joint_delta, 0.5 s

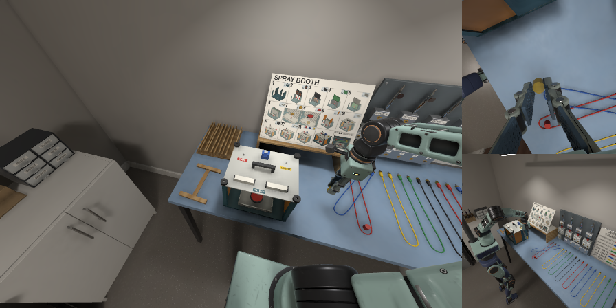R joints 76 50 76 120 -58 61 -53, 417 -135 167, 0 0 -100, 99 -13 0, 19. Torso joints 439. Base. Head 15 49. Camera -5 156 733, 64 18 -75, 27 -96 0

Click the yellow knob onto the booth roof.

R380424547452613549695481 T499 B500500500
